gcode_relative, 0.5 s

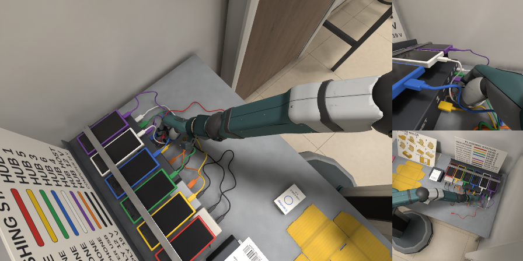R 657 496 46, 5 66 -75, 100 -8 0, 0, tips 12 44 122, 19 58 127, 7 45 63. Base. Camera 416 501 719, 27 -16 -95, -64 -77 -5

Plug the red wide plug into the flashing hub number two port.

G91 G1 X1.3 Y-17.7 Z0.4 A0.0 B-0.1 C-0.9 S0.0
M100 (thumb) -0.6 -9.1 4.7
M100 (index) -1.9 9.5 5.1
